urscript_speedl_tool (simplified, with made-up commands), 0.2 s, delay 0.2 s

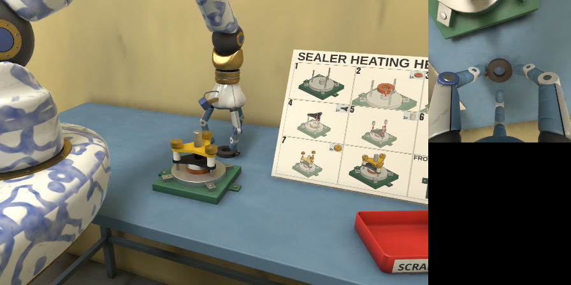R 31 363 874, 0 100 -1, -38 1 92, 60, tips 0 -38 147, 33 19 147, -33 19 146. Base. Camera 404, 0 39 92, 100 0 0

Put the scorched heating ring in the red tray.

speedl(in_tool([-0.001, -0.004, 0.027, 0.00, 0.00, 0.00]), a=5)
rq_move(148)
set_thumb([0.000, 0.000, 0.000])
set_index([0.000, 0.000, 0.000])
set_middle([0.000, 0.000, 0.000])
set_base([0.000, 0.000, 0.00])
